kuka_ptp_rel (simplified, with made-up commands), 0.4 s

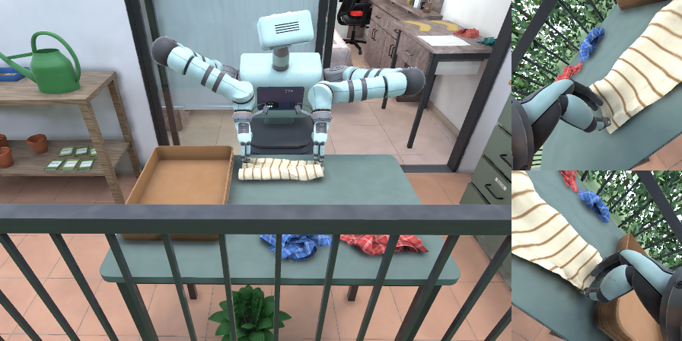R joints 148 67 -116 133 -130 74 -99, 507 -120 862, 0 0 -100, 100 0 0, 24, tips 13 21 104, 18 58 105, 3 58 105. L joints 117 69 -79 133 98 -101 125, 507 114 862, 0 0 -100, -100 0 0, 24, tips 12 -21 105, 18 -58 105, 3 -58 105. Torso joints 81. Base. Camera 1416 -46 1468, -81 -4 -59, -3 100 -2

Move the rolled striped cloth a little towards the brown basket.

R: PTP_REL {A1 2.44, A2 1.16, A3 1.19, A4 -2.32, A5 4.75, A6 0.56, A7 -5.05}
R: GRIP(29.7)
R: SET_thumb({thumb_x -0.1, thumb_y -2.2, thumb_z 0.0})
R: SET_index({index_x 0.0, index_y 1.5, index_z 0.0})
R: SET_middle({middle_x 0.0, middle_y 1.5, middle_z 0.0})
L: PTP_REL {A1 2.51, A2 0.50, A3 1.36, A4 -2.55, A5 3.98, A6 -0.46, A7 -2.85}
L: GRIP(30.3)
L: SET_thumb({thumb_x -0.1, thumb_y 2.9, thumb_z 0.0})
L: SET_index({index_x 0.0, index_y -3.1, index_z 0.0})
L: SET_middle({middle_x 0.0, middle_y -2.2, middle_z 0.0})
